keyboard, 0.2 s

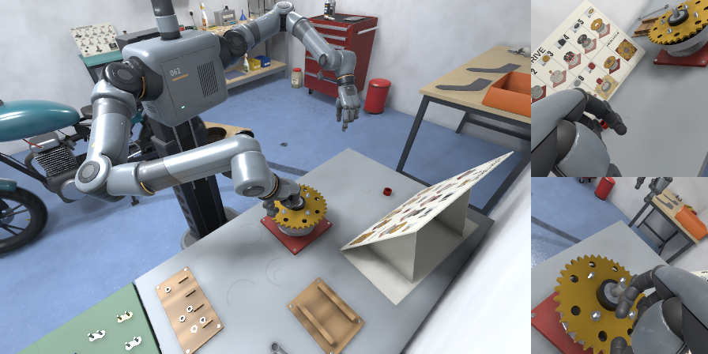R 11 511 452, -1 100 -2, 70 2 72, 9, tips 17 28 107, 26 65 109, 6 43 75, -13 40 66. L 271 485 855, 0 100 0, -18 0 98, 36, tips 17 -10 124, 27 -82 125, 6 -44 75, -13 -40 67. Base. Camera 668, -4 66 75, 100 6 0

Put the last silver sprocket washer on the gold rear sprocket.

R> a16 f6 s18 e8 L> x1
